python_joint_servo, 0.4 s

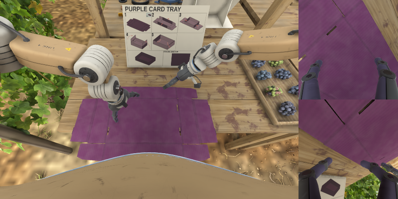R joints 89 23 -122 77 -26 19 17, 471 -95 56, 7 55 -83, -73 59 33, 68, tips 0 -48 146, 0 37 139. L joints 86 13 -106 111 -71 -24 -33, 344 99 54, 21 -10 -97, 75 -62 23, 126, tips 0 74 146, 0 -74 147. Torso joints 547. Base. Head 0 60. Camera 86 -1 579, 49 0 -87, 0 -100 0
right.servo_j([1.553, 0.393, -2.135, 1.342, -0.446, 0.329, 0.299])
right.gripper.move(0.068)
right.move_thumb(0.000, -0.048, 0.146)
right.move_index(0.000, 0.037, 0.139)
left.servo_j([1.494, 0.229, -1.850, 1.942, -1.243, -0.414, -0.580])
left.gripper.move(0.126)
left.move_thumb(0.000, 0.074, 0.146)
left.move_index(0.000, -0.074, 0.147)
torso.move(0.547)
base.move(0.000, 0.000, 0.000)
head.move(-0.001, 1.049)

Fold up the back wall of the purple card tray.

right.servo_j([1.464, 0.220, -2.189, 0.985, -0.404, 0.631, 0.148])
right.gripper.move(0.052)
right.move_thumb(0.000, -0.036, 0.135)
right.move_index(0.000, 0.032, 0.131)
left.servo_j([1.417, 0.110, -1.761, 1.831, -1.175, -0.287, -0.118])
left.move_thumb(0.000, 0.075, 0.146)
